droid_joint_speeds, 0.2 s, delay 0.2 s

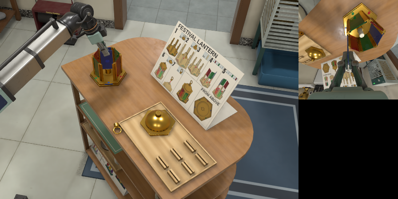R joints 29 103 138 138 -14 -89 44, 700 -421 1020, 10 -33 -94, 96 28 0, 2. Torso joints 574. Camera -423 -776 2028, 66 9 -75, 16 -99 2

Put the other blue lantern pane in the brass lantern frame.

[0.00, -0.14, -0.008, -0.008, 0.00, 0.14, 0.04, 1.00, 0.000]
